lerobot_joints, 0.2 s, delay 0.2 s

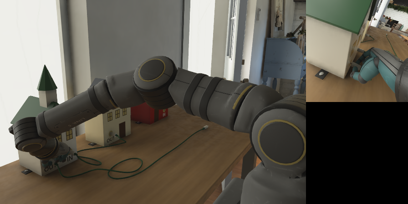R joints 10 76 48 61 79 -76 -22, 662 19 791, 50 -3 -87, -6 -100 0, 1, tips 14 29 90, 15 47 92, 5 38 53. Torso joints 506. Base. Camera 12 436 1181, 56 -79 -27, -82 -58 0
{"j1.pos": 9.7, "j2.pos": 75.9, "j3.pos": 47.7, "j4.pos": 61.0, "j5.pos": 78.8, "j6.pos": -76.4, "j7.pos": -22.1, "grip.pos": 2, "thumb_x.pos": 14.5, "thumb_y.pos": 28.7, "thumb_z.pos": 89.6, "index_x.pos": 15.4, "index_y.pos": 47.5, "index_z.pos": 91.5, "middle_x.pos": 5.4, "middle_y.pos": 37.9, "middle_z.pos": 52.6, "t1.pos": 505.8, "forward.pos": 0.0, "left.pos": 0.0, "turn_left.pos": 0.0}

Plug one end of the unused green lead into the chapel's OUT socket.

{"j1.pos": 6.9, "j2.pos": 78.6, "j3.pos": 47.7, "j4.pos": 53.5, "j5.pos": 79.2, "j6.pos": -76.5, "j7.pos": -25.3, "grip.pos": 0, "thumb_x.pos": 17.4, "thumb_y.pos": 50.9, "thumb_z.pos": 75.4, "index_x.pos": 20.4, "index_y.pos": 26.7, "index_z.pos": 74.5, "middle_x.pos": 5.4, "middle_y.pos": 38.0, "middle_z.pos": 52.0, "t1.pos": 505.9, "forward.pos": -0.1, "left.pos": 0.0, "turn_left.pos": 0.0}
